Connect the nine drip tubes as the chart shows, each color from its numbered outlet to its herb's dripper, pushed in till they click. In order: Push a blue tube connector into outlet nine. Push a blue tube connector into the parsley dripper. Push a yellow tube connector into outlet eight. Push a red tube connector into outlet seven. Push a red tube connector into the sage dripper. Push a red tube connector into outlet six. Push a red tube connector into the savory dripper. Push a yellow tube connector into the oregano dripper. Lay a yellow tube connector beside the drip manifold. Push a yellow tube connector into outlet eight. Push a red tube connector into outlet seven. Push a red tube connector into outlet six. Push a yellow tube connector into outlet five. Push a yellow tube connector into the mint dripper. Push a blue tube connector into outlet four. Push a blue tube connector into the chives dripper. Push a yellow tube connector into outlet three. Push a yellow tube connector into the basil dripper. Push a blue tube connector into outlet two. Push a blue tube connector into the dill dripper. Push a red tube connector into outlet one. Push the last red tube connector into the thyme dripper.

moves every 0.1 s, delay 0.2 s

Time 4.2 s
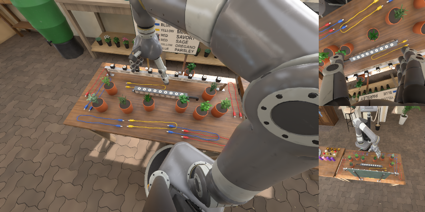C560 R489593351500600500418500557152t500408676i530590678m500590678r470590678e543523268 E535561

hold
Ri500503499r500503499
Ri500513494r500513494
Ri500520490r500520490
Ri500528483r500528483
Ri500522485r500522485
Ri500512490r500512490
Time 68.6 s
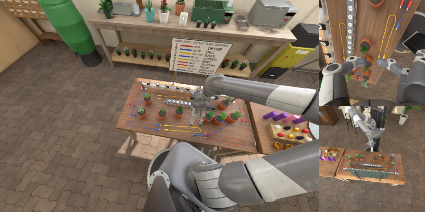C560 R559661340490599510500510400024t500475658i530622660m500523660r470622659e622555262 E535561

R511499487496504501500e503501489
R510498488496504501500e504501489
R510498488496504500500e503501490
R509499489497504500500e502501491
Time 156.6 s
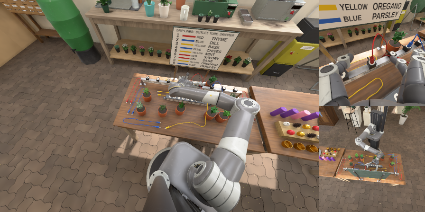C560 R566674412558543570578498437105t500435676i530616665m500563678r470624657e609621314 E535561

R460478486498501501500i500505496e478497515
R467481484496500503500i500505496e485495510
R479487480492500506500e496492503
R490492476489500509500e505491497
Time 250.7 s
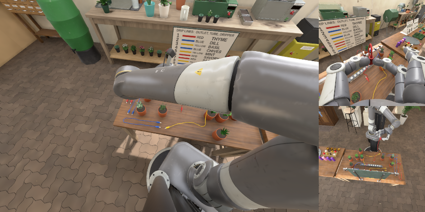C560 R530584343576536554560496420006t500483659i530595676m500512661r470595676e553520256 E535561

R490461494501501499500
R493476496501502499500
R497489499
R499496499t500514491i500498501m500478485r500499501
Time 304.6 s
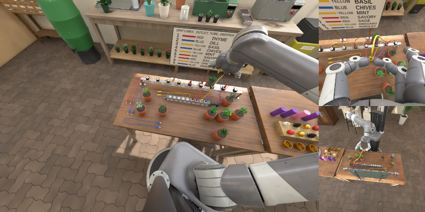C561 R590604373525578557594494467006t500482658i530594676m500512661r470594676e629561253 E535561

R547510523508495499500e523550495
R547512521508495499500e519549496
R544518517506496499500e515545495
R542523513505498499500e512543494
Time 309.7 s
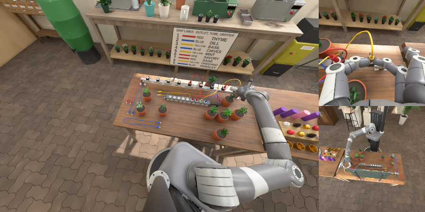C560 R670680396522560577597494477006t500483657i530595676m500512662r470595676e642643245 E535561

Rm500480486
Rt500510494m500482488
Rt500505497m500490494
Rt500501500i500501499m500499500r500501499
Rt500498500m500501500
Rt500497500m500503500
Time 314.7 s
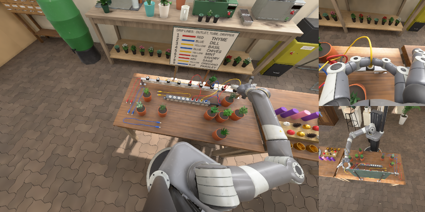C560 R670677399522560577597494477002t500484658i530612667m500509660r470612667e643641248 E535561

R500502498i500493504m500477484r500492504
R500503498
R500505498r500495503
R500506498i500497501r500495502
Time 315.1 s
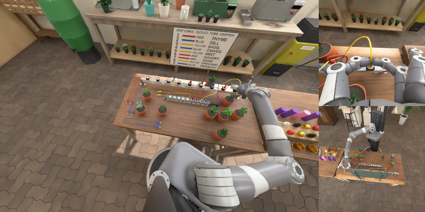C560 R670677399522560577597494477001t500485658i530603673m500509660r470601673e643642248 E535561

R500508498
Ri500497501
Ri500496502m500477484
R500504498
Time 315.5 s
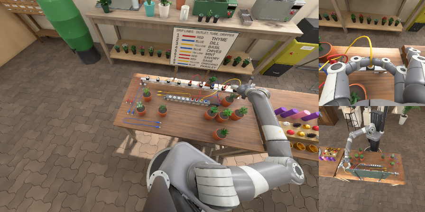C560 R670677399522560577597494477000t500486658i530598675m500508660r470595676e643642248 E535561

R500502498
hold
hold
R500502499
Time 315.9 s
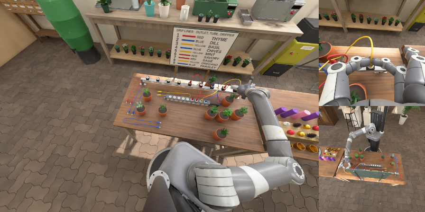C561 R670677399522560577597494477000t500486658i530595676m500508660r470595676e643641247 E535561

R501502500
R501503500
R501504500
R501505500
R500506500
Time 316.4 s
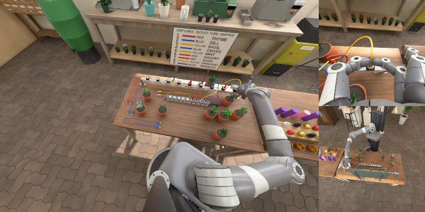C560 R670677399522560577597494477000t500486658i530595677m500508660r470595676e643641248 E535561

R500506500
hold
R501504500e499504500
R501502500e499503500
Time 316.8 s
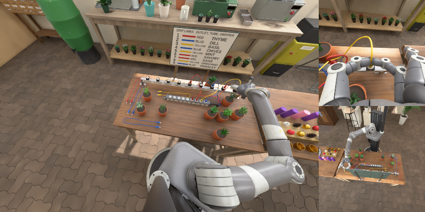C560 R670678399522560577597494477000t500486658i530595677m500508660r470595676e643641248 E535561

R500501499
R500501499
hold
hold
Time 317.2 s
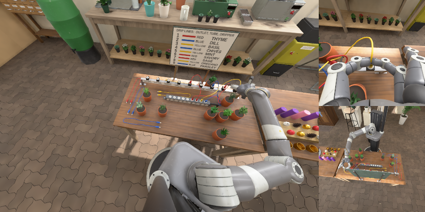C560 R670677399522560577597494477000t500486657i530595677m500508659r470595676e643642248 E535561

Rt500513492i500503498m500480486r500503499
Rt500504497i500514492m500493494r500513493
Rt500493501i500520489m500509499r500521488
Rt500490501i500522487m500515501r500517490
Rt500489501i500516489m500516501r500516489
Rm500510501r500512491
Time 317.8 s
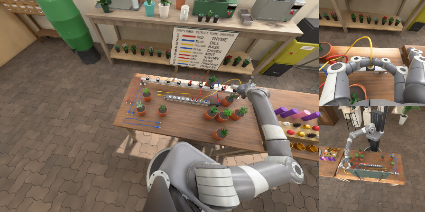C560 R670678399522560577597494477005t500483657i530611668m500511659r470610668e643642248 E535561

Rt500497500i500505495m500503500
Ri500504496
R499499499r500502498
R498496495
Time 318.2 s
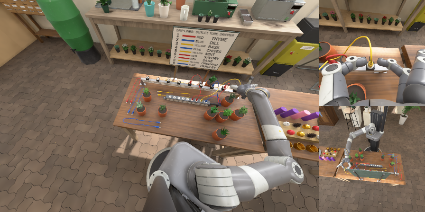C560 R670678399522560577597494477025t500475658i530622660m500524660r470623658e643642248 E535561

R495491490
R489485484e503495484
R481479479e503494479
R473474476e503491477
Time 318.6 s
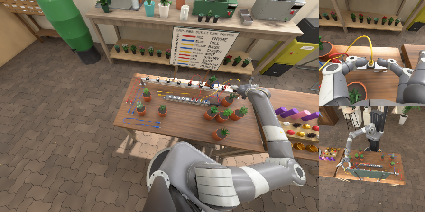C560 R669676397522560577597494477025t500475658i530624657m500523660r470623659e643641246 E535561

R467471477499501500500e504485481
R464471480497502501500e504482489
R460473484495505501500
R457476489492509502500
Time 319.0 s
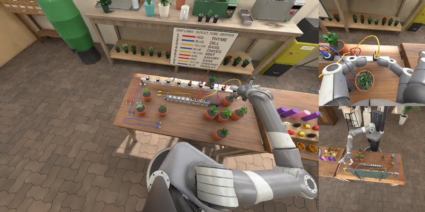C560 R658665387523560577597494476025t500475658i530624657m500523660r470623659e644637236 E535561

R454478494490512503500e505451530
R453478497489513503500
R453479498489514503500e495437545
R452479498489514504500e488437548
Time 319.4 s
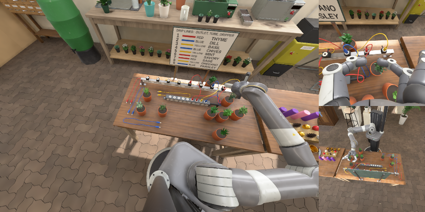C560 R637654381531569565592494462025t500475658i530625657m500523660r470623659e646616245 E535561

R453481499488514505500e481438548
R456485500489515505500e475441547
R458491502490515505500e471450546
R460496504490515506500e469459543
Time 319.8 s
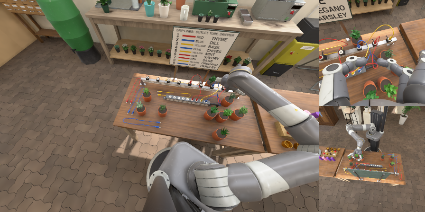C560 R620646380538579549584492446025t500475658i530625657m500523660r470623659e642596260 E535561

R463499505491515507500e468467541
R463500506492515507500e468474538
R463501506492514507500e468479536
R464502506492514507500e468484533
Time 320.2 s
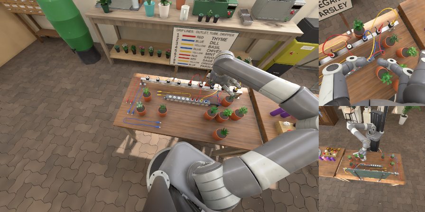C561 R603644380540587529570491430025t500475658i530625657m500523660r470623659e630578278 E535561

R465501506493515508500e470488530
R465501505494515508500e472492527
R465502505495515508500e474495524
R465502505495514508500e476498522
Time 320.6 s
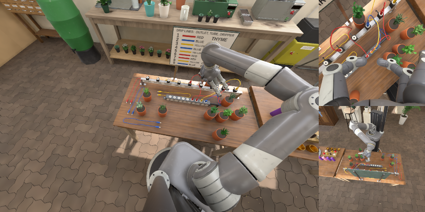C561 R587645382534593510554489416025t500475658i530625657m500523660r470623659e616570292 E535561

R465502505495514509500e478500520
R465503505496515509500e481502517
R466503504496515509500e483504516
R466503504497514510500
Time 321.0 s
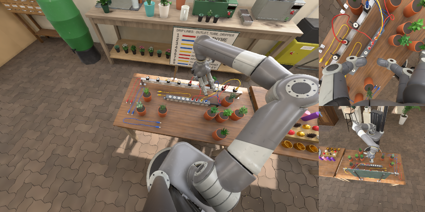C560 R569647384521598495532488406025t500475658i530625657m500523660r470623659e603569304 E535561

R466505505498514510500
R466507505498515510500
R466512507498515511500
R467518508499514511500e499518510
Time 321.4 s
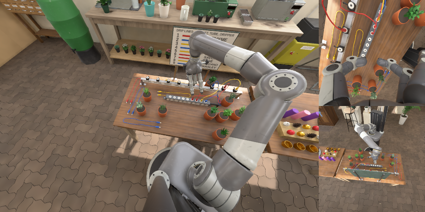C560 R555648386507599488515487402025t500475658i530625657m500523660r470623659e598570309 E535561

R468522509500514511500e503521509
R468523509501514511500e506523508
R467524509502514511500e510529507
R467525509502514511500e511532506
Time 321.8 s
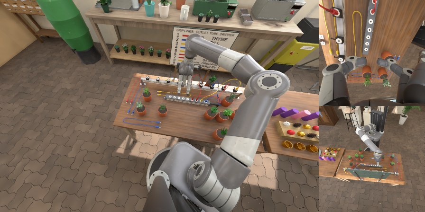C561 R540655389489598486495485401025t500475658i530625657m500523660r470623659e596577313 E535561

R468525509503514512500
R467524509504514512500
R467524509504514511500
R467525509504514510500
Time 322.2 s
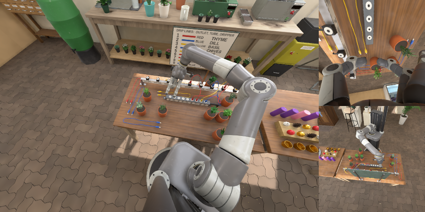C561 R525666394470595492476484404025t500475658i530625657m500523660r470623659e599589317 E535561

R470527507505513509500
R475529506505511508500
R480533505504507506500e502526504
R486539505502503503500e497527506
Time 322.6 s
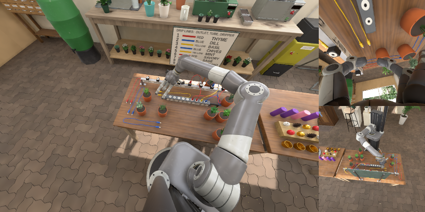C560 R509679398456589506457484411025t500475658i530625657m500523660r470623659e600598319 E535561

R490541504e494524506
R493538503e494522505
R496531502e498520505
R498521501e499515501
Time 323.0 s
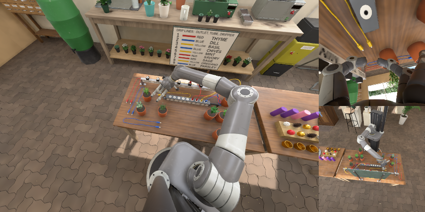C561 R503693400452588509453483413025t500475658i530625657m500523660r470623659e598606321 E535561

R500511500e500506500
R500504500501500500500
R500501500
hold
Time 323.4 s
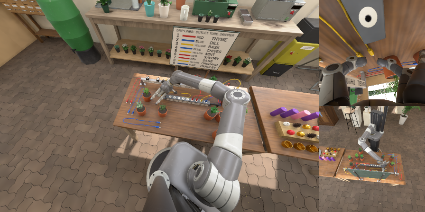C560 R502703401452587510453484413025t500475658i530625657m500523660r470623659e596613322 E535561

hold
R500504500
R500509499
R500514499
R500515499
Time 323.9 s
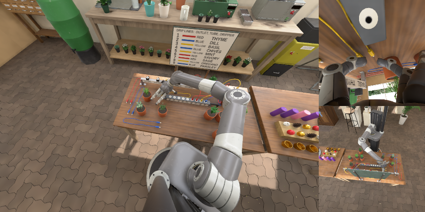C560 R502705401452587510453484413025t500475658i530625657m500523660r470623659e596614323 E535561

R500512500
R500506500
R500503499
hold
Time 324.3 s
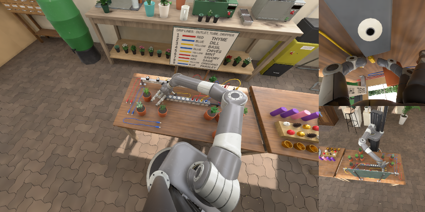C561 R502710401452587510453485413025t500475658i530625657m500523660r470623659e596617323 E535561

hold
hold
Rt500504500m500496500r500502498
Rm500495500
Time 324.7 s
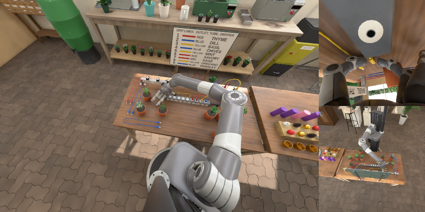C560 R502710401452587511453485413024t500475658i530625657m500523660r470623659e596617323 E535561

Rt500504500
Rt500504500m500495500
Rm500495500
Rt500503500m500495500
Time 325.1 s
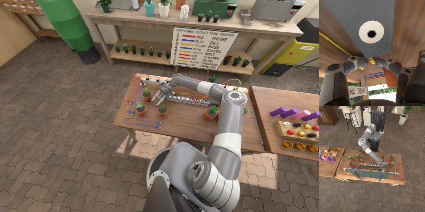C560 R502710401452587511453485413016t500479658i530625657m500518660r470622660e596617323 E535561

Rt500504500m500495500
Rt500499500m500499500
Rt500503498i500498502m500495497r500501499
R499499499i500495504m500494497r500500499
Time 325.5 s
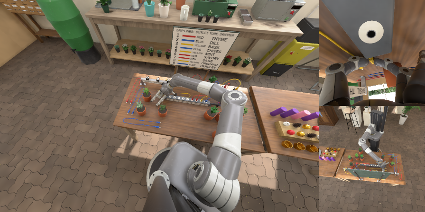C560 R502710401452587511453485413011t500481658i530625657m500515660r470622660e596617323 E535561

R500494500i500495505r500499500
R501484500t500503499i500495504
R502473500499499500500t500504498i500495504m500496498r500502499
R504462500499498499500i500498501m500495498r500503498
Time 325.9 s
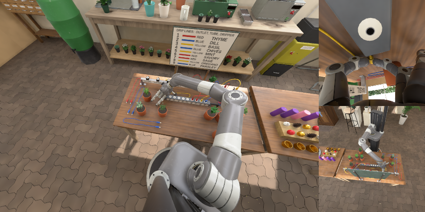C561 R502707401452587510453485413008t500481658i530621660m500512659r470616664e596615322 E535561

R506454501499497498500t500505498i500502498m500494498r500502498e502474497
R506450501499495497500i500505496m500493497e499474498
R504452501498492496500t500506497m500492496r500499501e492476501
R502455502498488494500t500507497i500504497m500490495e484479505
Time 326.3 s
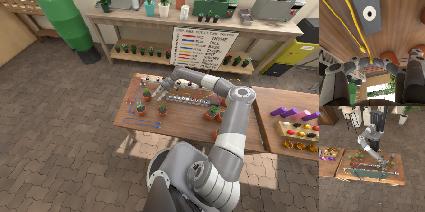C560 R504691401454588508456485412007t500482658i530613667m500512659r470617664e597607322 E535561

R501457502498485493500r500502498
R500459502498484493500t500508496i500502498m500489494r500501499
R499460502499483492500m500488494
R499460502500483492500t500509495i500501499m500487493r500496503e470486510
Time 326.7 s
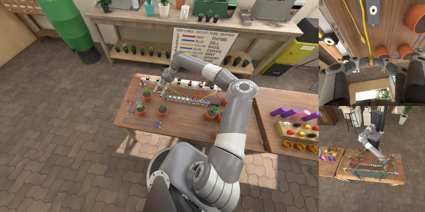C561 R506672401461592498472486405006t500482658i530615666m500512660r470616664e592597323 E535561

R498460502500483492500e471493509
R499463501500483491500t500510495i500503498m500485492r500495503e469492508
R498466500500483490500e467490506
R498467500501484490500t500511494i500502498m500484491r500497502e467491506
